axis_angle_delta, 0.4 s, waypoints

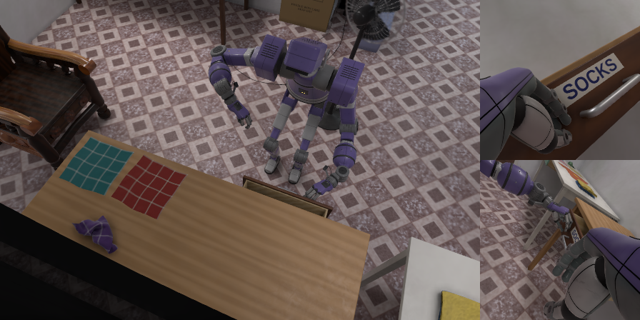R 336 -209 864, 6 16 -99, 33 93 17, 36, tips 15 21 124, 24 72 125, 6 72 125, -10 40 66. L 520 230 709, 65 -35 -67, -59 31 -74, 5, tips 15 -36 124, 24 -57 125, 7 -57 125, -10 -40 66. Base. Camera 1272 197 2184, -47 -21 -86, -43 90 1

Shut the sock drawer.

right position: 0.0 0.0 0.0; thumb: 0.0 -0.1 0.0; index: 0.0 0.0 0.0; middle: 0.0 0.0 0.0; ring: 0.0 0.0 0.0
left position: 4.4 0.1 0.0; rotation: 0.78 0.59 0.21 0.2; gripper: 0.8; thumb: 0.0 0.0 0.0; index: 0.1 0.0 0.0; middle: 0.0 -0.5 0.2; ring: 0.0 0.0 0.0
base: 0.0 0.0 0.0
